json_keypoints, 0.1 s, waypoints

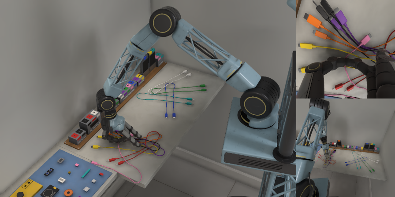R 697 9 836, -14 -7 -99, -97 -20 15, 0, tips 0 -11 158, 30 102 174, 0 6 160, -30 102 174. Base. Camera 116 1435 2290, 22 -76 -61, -96 -27 -2
{"arm": {"points": [713.7, 16.9, 954.8, 706.3, 10.6, 834.7, 686.9, 6.7, 837.8], "thumb": [0.0, -10.6, 157.8], "index": [30.3, 101.8, 174.1], "middle": [0.0, 6.3, 160.1], "ring": [-30.3, 101.8, 174.1]}, "base": [0.0, 0.0, 0.000]}

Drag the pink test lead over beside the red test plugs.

{"arm": {"points": [725.8, 13.1, 954.6, 718.8, 6.7, 834.5, 699.4, 2.7, 837.6], "thumb": [0.0, 3.1, 148.6], "index": [30.3, 107.0, 170.9], "middle": [0.0, -16.8, 144.1], "ring": [-30.3, 107.0, 170.9]}, "base": [0.5, 0.0, 0.000]}
